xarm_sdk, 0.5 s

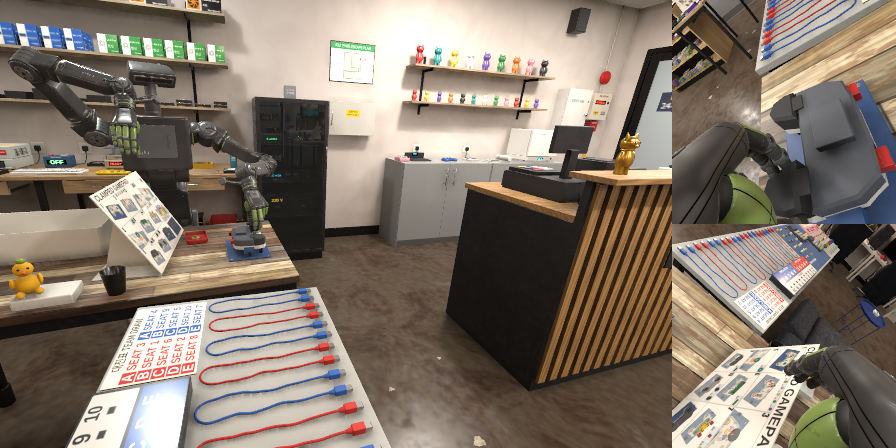R 424 -44 1107, 0 0 -100, 100 0 0, 96, tips 15 -12 123, 21 106 124, 4 106 125, -13 107 122, -28 104 102. L 527 340 818, 1 -1 -100, -97 -23 -1, 38, tips 15 -20 124, 23 -73 125, 6 -73 125, -10 -42 56, -22 -41 51. Base. Camera 1749 125 1244, -85 41 -32, 42 91 4
right.set_servo_cartesian([423.9, -44.4, 1106.6, -179.9, 0.1, 90.0])
right.set_gripper_position(850)
right.move_thumb(15.0, -12.1, 123.1)
right.move_index(21.1, 105.7, 124.2)
right.move_middle(4.0, 106.3, 125.3)
right.move_ring(-12.5, 106.7, 121.6)
right.move_little(-28.1, 104.4, 102.2)
left.set_servo_cartesian([526.8, 340.0, 817.7, -179.6, -0.4, -77.0])
left.set_gripper_position(336)
left.move_thumb(14.9, -19.9, 124.2)
left.move_index(23.2, -73.0, 125.5)
left.move_middle(6.0, -72.6, 125.0)
left.move_ring(-10.4, -41.9, 56.0)
left.move_little(-21.8, -41.4, 50.7)
base.move(0.0, 0.0, 0.0)

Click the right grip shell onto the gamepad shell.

right.set_servo_cartesian([424.3, -44.7, 1106.5, -180.0, 0.1, 90.0])
left.set_servo_cartesian([527.4, 339.0, 813.4, -179.7, -0.5, -76.9])
left.set_gripper_position(206)
left.move_thumb(16.6, -45.9, 117.2)
left.move_index(21.8, -58.3, 122.3)
left.move_middle(5.6, -59.9, 121.1)
left.move_ring(-10.6, -42.1, 55.8)
left.move_little(-21.4, -41.4, 50.6)
base.move(0.1, 0.0, 0.0)
